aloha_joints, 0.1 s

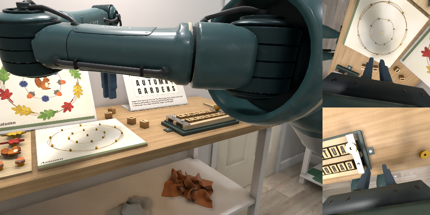R joints 99 45 -93 125 -83 89 -102, 351 -140 53, 0 0 -100, 4 -100 0, 34. L joints 94 58 -77 97 -85 105 -31, 463 302 119, -1 -2 -100, 95 30 -1, 18. Torso joints 276. Base. Camera -133 480 234, 83 -49 -25, -51 -86 2
[1.635, 1.004, -1.352, 1.699, -1.478, 1.826, -0.547, 0.16, 1.722, 0.779, -1.628, 2.188, -1.453, 1.548, -1.773, 0.31, 0.276, 0.000, 0.000, 0.000]

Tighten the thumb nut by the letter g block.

[1.635, 1.004, -1.352, 1.700, -1.478, 1.826, -0.547, 0.16, 1.694, 0.774, -1.646, 2.186, -1.487, 1.528, -1.765, 0.31, 0.276, 0.000, 0.000, 0.000]
